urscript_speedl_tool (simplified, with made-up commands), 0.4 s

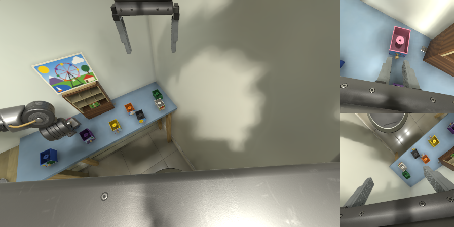R -52 156 317, 0 100 0, -100 0 -6, 110. L -549 571 281, -48 78 41, 65 0 76, 23. Base. Camera 637, 0 84 55, 100 0 0

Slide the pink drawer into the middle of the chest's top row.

right: speedl(in_tool([0.000, 0.000, 0.000, 0.00, 0.00, 0.00]), a=5)
right: rq_move(0)
left: speedl(in_tool([-0.002, 0.002, 0.014, 0.00, 0.00, 0.00]), a=5)
left: rq_move(201)
set_base([0.000, 0.000, 0.000])
